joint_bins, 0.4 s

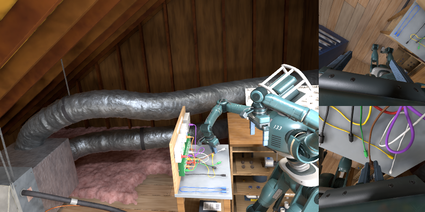R joints 97 57 -106 109 98 -96 23, 372 -292 97, -28 -14 -95, 47 -88 -1, 13. L joints 160 48 -119 99 -43 110 -132, 331 250 448, 0 0 -100, 0 -100 0, 110. Torso joints 380. Base. Camera 886 1316 1038, -10 -94 -32, -98 14 -11

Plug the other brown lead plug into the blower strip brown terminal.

139 140 129 139 114 107 69 1 128 129 128 130 128 127 128 255 130 128 128 128
